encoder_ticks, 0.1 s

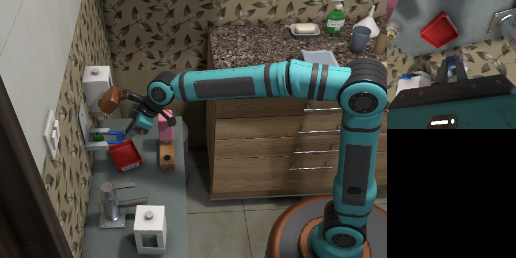R joints 2 4 103 16 41 -27, 807 13 159, 53 16 -83, -28 96 0, 19. Camera 365 931 1202, 17 -68 -72, -97 -24 0
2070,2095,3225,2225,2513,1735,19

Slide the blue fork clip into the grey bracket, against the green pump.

2067,2103,3217,2223,2510,1740,0
